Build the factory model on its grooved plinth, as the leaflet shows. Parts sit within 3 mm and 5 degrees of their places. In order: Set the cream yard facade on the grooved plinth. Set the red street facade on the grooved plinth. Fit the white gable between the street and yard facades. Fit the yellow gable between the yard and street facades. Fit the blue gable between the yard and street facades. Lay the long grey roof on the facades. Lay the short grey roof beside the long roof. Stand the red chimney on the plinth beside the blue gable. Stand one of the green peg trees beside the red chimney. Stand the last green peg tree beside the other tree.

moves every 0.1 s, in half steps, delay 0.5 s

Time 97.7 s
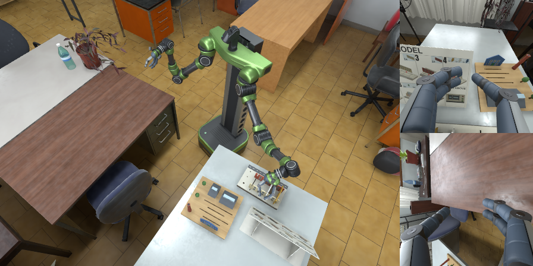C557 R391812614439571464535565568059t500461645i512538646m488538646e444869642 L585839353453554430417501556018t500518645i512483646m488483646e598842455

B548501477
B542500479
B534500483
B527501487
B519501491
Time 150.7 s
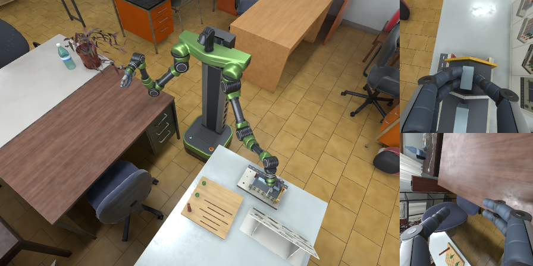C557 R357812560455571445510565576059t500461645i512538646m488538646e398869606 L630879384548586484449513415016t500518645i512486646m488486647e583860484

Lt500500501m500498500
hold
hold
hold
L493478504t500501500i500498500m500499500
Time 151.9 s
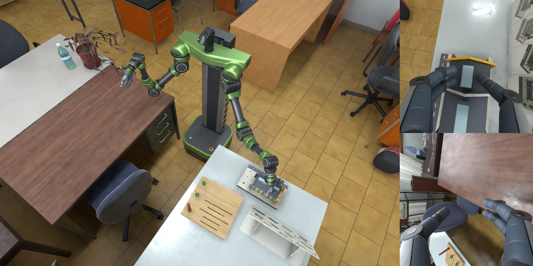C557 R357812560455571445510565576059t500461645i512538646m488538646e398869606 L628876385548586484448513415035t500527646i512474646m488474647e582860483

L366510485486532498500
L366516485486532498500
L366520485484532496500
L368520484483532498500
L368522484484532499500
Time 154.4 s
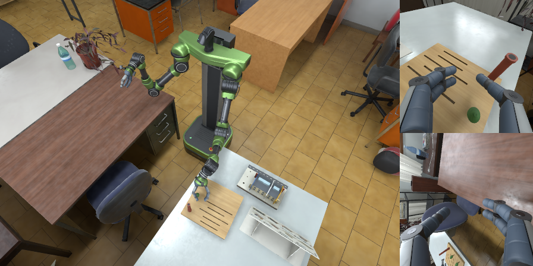C557 R356812560455571445510565575059t500461645i512538646m488538646e398869606 L500881366499556417400498500036t500527646i512474646m488474647e540873493

hold
hold
hold
hold
hold
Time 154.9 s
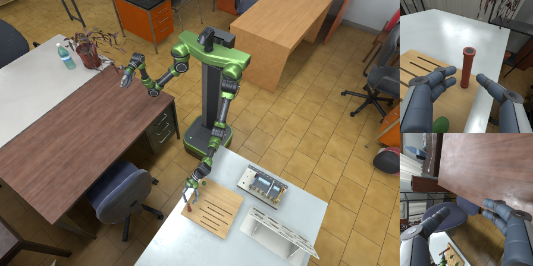C557 R356812560455571445510565575059t500461645i512538646m488538646e398869606 L483884364488550414401500514036t500527646i512474646m488474647e535869490

L506500500
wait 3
L501498501
hold
L500500500
L501508493
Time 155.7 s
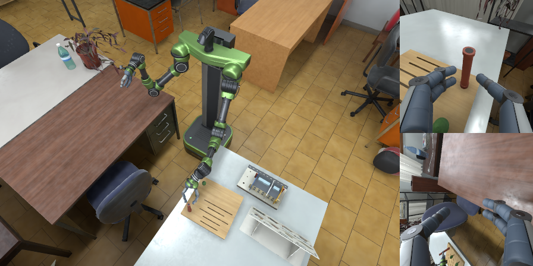C557 R356812560455571445510565575059t500461645i512538646m488538646e398869606 L483884363488550414401500514036t500527646i512474646m488474647e535869490

L499518483
L498526476
L498526473499498501500
L496524475
L498520479
L499512486
hold
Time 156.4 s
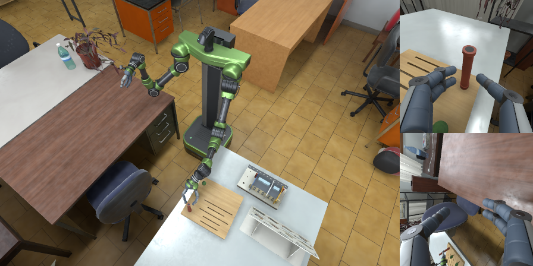C557 R356812560455571445510565575059t500461645i512538646m488538646e398869606 L483887361488550414401500514036t500527646i512474646m488474647e535867488

hold
hold
hold
Lt500494500i500504500m500505500
L501498501
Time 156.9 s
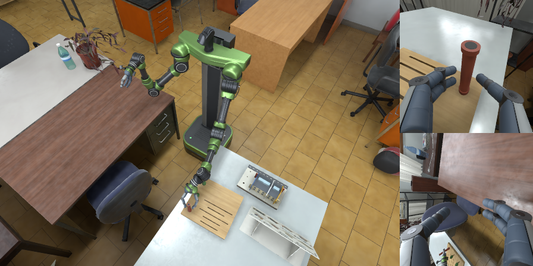C557 R356812560455571445510565575059t500461645i512538646m488538646e398869606 L482891357488549414401500513036t500527646i512474646m488474647e534863485

Lt500494500i500504500m500505500
Lt500494500i500504500m500505500
Lt500494500i500504500m500505500
Lt500494500i500504500m500505500
Lt500499500i500504501m500501500
Li500504500
Lt500495498i500501499m500504498
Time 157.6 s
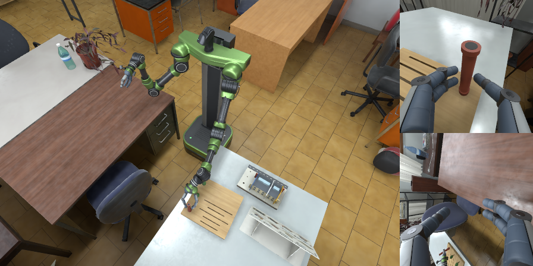C557 R356812560455571445510565575059t500461645i512538646m488538646e398869606 L482891356488549414401500513025t500521646i512478646m488479647e534863484

Lt500489496i500504498m500508497
Lt500484493i500508496m500511496
Lt500485494i500510497m500512496
L501488501m500513496
L501472501i500510497
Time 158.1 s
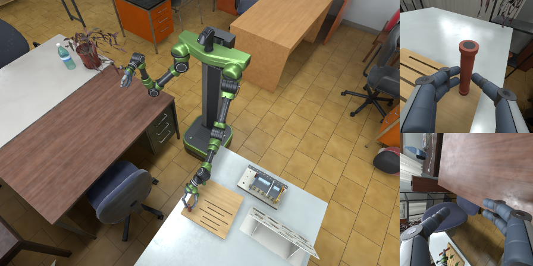C557 R356812560455571445510565575059t500461645i512538646m488538646e398869606 L482891357488549414401500513020t500518646i512482647m488481647e534863484

L514456508500500497500t500487495
L538450521500500494500
L566456537500500492500
L594468552500500489500
L613480561499500486500
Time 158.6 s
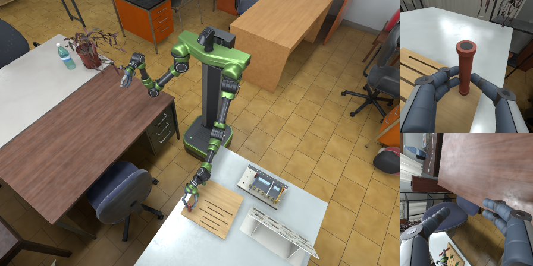C557 R356812560455571445510565575059t500461645i512538646m488538646e398869606 L482891357488549414401500513016t500515645i512481646m488481647e534863485

L623486565501500484500
L626488568501500482500
L624488569501498482500
L624490569501498482500
L626490568501498484500
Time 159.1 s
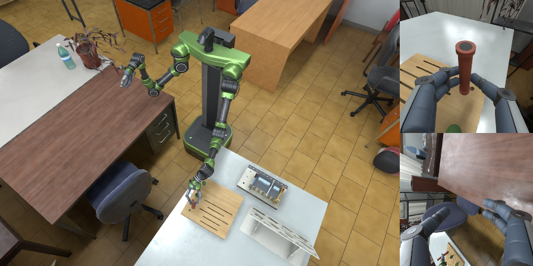C557 R356812560455571445510565575059t500461645i512538646m488538646e398869606 L491883361490550414401504513016t500515645i512481646m488482647e538869489

L626490568502500483500
L626488568501500482500i500511496
L624488566501500482500
L624490566501500482500
L624492566501498484500
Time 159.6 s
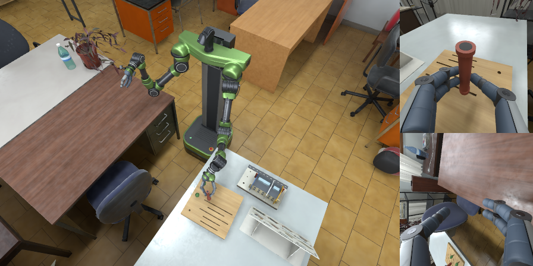C557 R357812560455571445510565575059t500461645i512538646m488538646e398869606 L516880375497551414402516513016t500515645i512481646m488482647e548880501

L626496568501498484500
L623506568499498483500
L620518565501500482500
L601532556501500484500
L574544541
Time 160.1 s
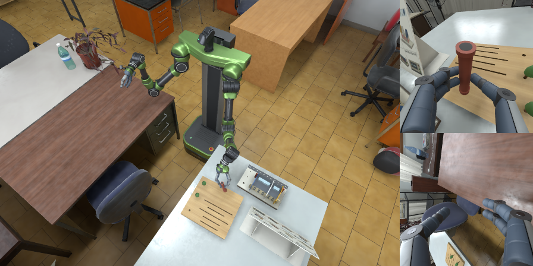C557 R357812560455571445510565575059t500461645i512538646m488538646e398869606 L542878389503551414405528513016t500515645i512482646m488482647e557886511

L545542525
L522528512500498497500
hold
hold
hold
